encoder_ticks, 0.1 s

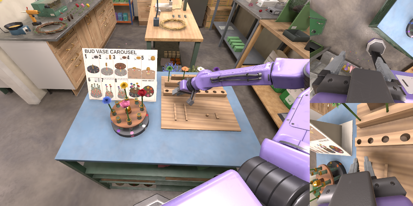R joints 143 58 10 107 -64 -20 47, 569 -346 97, 55 26 -79, -19 -88 -43, 19. L joints 161 -17 -59 91 63 -115 -18, 374 453 443, 0 0 -100, 0 -100 0, 94. Torso joints 824. Base. Head -23 50. Camera 122 -30 636, 60 -25 -76, -38 -92 0
3676,2711,2162,3266,1315,1824,2579,19,3883,1854,1376,3079,2761,745,1846,94,824,0,0,2048,1792,2613

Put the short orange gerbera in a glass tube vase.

3633,2654,2081,3225,1243,2134,2415,19,3883,1855,1376,3079,2761,744,1847,94,823,0,0,2048,1792,2613
